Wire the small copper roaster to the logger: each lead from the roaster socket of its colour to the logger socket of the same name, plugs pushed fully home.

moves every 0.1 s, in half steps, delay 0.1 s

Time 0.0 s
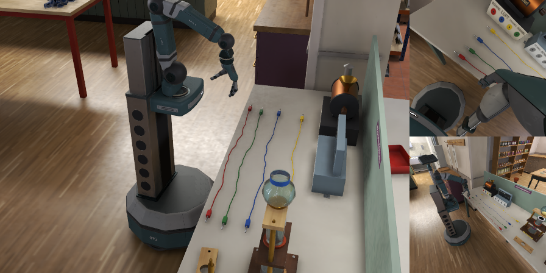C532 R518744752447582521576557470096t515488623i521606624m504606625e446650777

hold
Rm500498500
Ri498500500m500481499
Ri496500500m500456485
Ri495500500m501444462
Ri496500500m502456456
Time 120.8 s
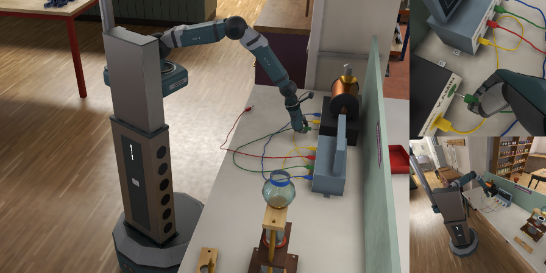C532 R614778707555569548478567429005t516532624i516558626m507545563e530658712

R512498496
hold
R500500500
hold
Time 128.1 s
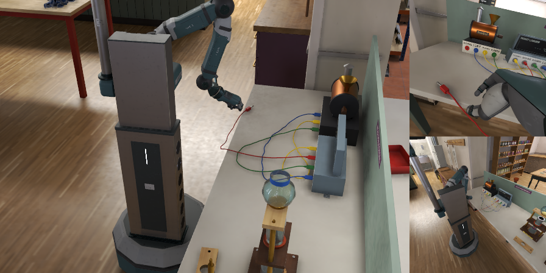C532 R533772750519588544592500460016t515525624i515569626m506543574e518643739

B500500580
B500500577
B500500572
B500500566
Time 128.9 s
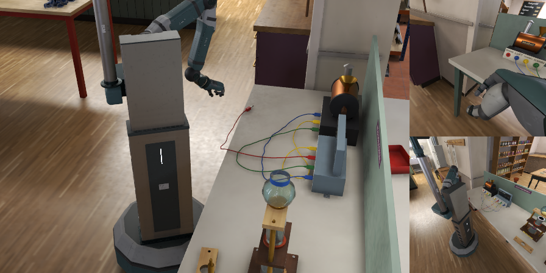C532 R510772785500588548600500500016t515525624i515569626m506543574e500643768

B500500523
B500500513
R502500500 B501500502
B504500491
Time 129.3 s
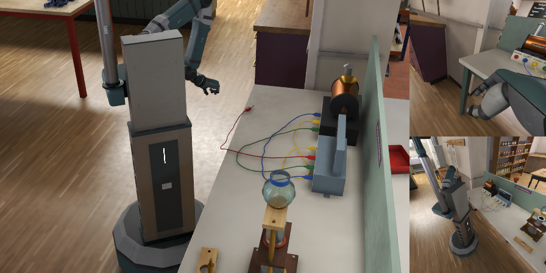C532 R505772789497588548600500508016t515525624i515569626m506543574e496643772

B509500479
B515499467
B520499456
R500500500 B524499447
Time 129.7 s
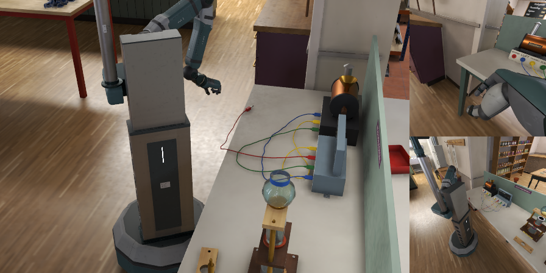C532 R508772789499588548600500502016t515525624i515569626m506543574e498643772

B527498440
B531498432
R502500500 B533498427
B535497423
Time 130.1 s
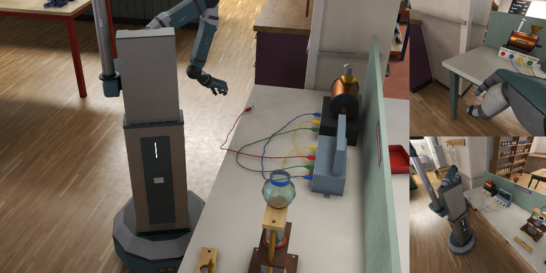C532 R518772787508588547599500485016t515525624i515569626m506543574e505643772

B536497418
R501500497501500502500 B537497419
R500500500 B537497421
R500500500500500500500 B535497423
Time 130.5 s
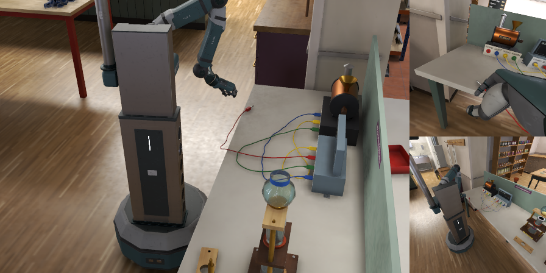C532 R530772781518588544593500462016t515525624i515569626m506543574e515642770

B533497426
B530498432
B527498441
B524498449
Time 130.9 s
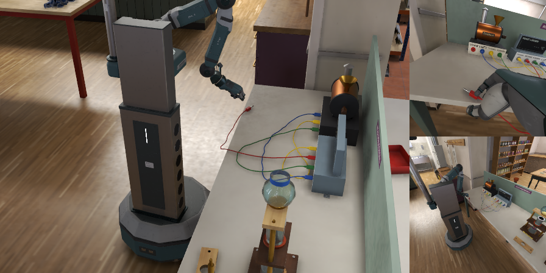C532 R541772773527588539582500443016t515525624i515569626m506543574e523642766

B520499458
R500500500 B514499469
B509499479
B504499489
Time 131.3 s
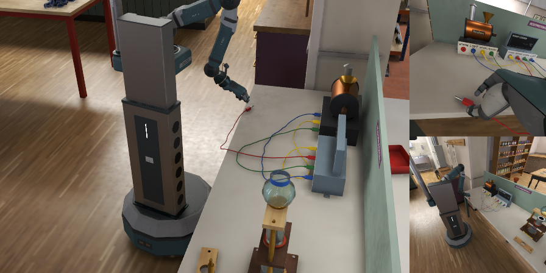C532 R546773769532588535574500433016t515525624i515569626m506543574e527642763

R499498501
hold
hold
hold
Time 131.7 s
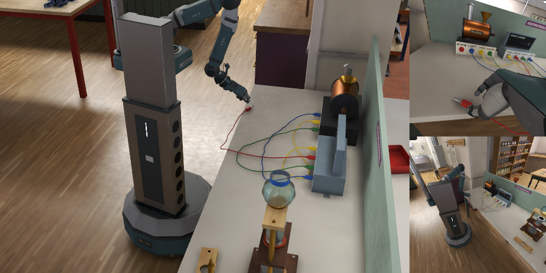C532 R546772768533588535573500432016t515525624i515569626m506543574e527642763

hold
R504512498 B500500500
R510528495499498501500
R517544497497498503500
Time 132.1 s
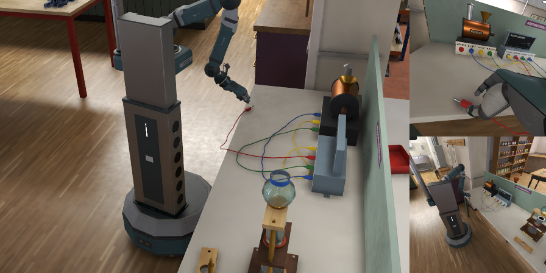C532 R546773768533588535573500432016t515525624i515569626m506543574e528643763

R520552499497496503500t500501500i500498500
R517546502499496501500t501505499i501494499m500500499
R512534505t500505500i500494500m500501500
R507520504500498500500i500494500
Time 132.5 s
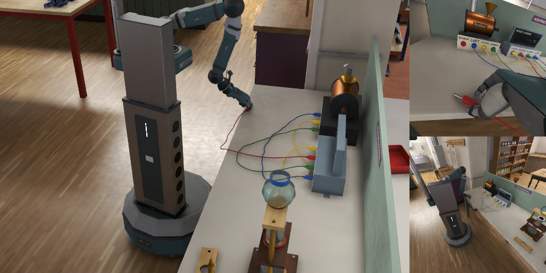C532 R550783768530589534575500434014t515526624i515567626m506543574e531652762

Rt500503500i500495500m500500501
R500502500t500504500i501494500
Ri501494500
Rt499504500i500496500
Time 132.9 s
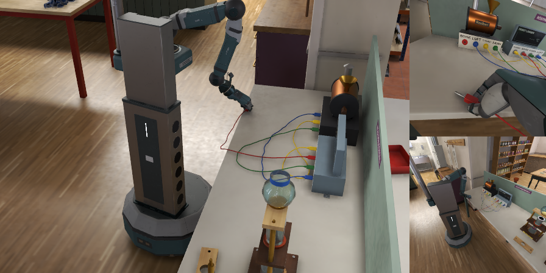C532 R551785768530589535575500434007t516530624i516560626m506544574e532654763

R500502500t500503499i500496498
Rt500507498i501492497m500500497
Rt501511496i502489495
Rm500500497
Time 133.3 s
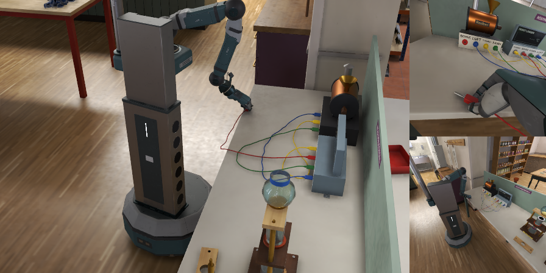C532 R551785768530589535575500434005t516531624i516558626m506543574e532654763

Rt501512497i502489497m500500497
Rm500500497
Rm500500497
Rm500500497
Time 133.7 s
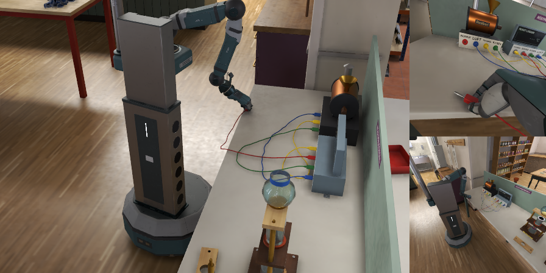C532 R551785768530589535575500434004t516532624i516558626m506544570e532654763

R500496497500502500500t501516495i502485494m500500497
R497482494503506500500t501520493i503481492m500500497
R497466492507510501500t501515495i502485494m500500497
R504450487513516504500t501509497i502492497m500500497
